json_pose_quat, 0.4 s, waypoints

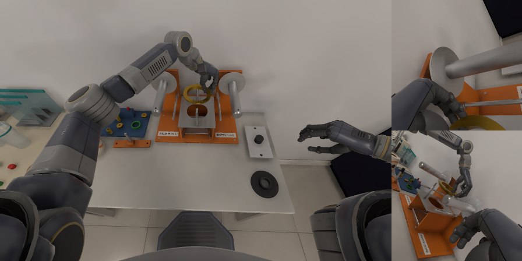R 348 -364 260, 31 35 -88, 59 66 47, 30, tips 14 25 124, 23 70 125, 6 69 126, -10 40 66, -22 39 60. L 625 -57 253, 0 0 -100, -47 88 0, 7, tips 15 -34 124, 24 -56 126, 6 -57 124, -10 -43 56, -22 -42 51. Base. Head 0 54. Camera 107 -3 671, 58 0 -81, 0 -100 0
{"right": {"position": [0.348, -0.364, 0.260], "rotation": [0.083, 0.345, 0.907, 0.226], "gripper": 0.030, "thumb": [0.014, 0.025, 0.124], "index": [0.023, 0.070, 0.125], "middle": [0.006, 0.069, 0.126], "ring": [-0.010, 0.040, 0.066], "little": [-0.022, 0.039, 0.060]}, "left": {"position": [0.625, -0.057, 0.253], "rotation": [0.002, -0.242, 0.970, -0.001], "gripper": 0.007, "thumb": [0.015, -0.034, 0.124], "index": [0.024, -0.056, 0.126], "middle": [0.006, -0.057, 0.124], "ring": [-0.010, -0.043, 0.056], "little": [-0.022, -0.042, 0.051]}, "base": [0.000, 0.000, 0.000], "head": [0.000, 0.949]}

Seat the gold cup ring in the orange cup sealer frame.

{"right": {"position": [0.348, -0.363, 0.261], "rotation": [0.084, 0.345, 0.907, 0.226], "gripper": 0.031, "index": [0.024, 0.070, 0.125], "middle": [0.006, 0.070, 0.125], "little": [-0.021, 0.039, 0.060]}, "left": {"position": [0.625, -0.056, 0.193], "rotation": [0.003, -0.244, 0.970, -0.002], "gripper": 0.000, "thumb": [0.019, -0.059, 0.114], "index": [0.021, -0.042, 0.120], "middle": [0.005, -0.048, 0.119], "ring": [-0.011, -0.044, 0.055], "little": [-0.021, -0.042, 0.051]}}
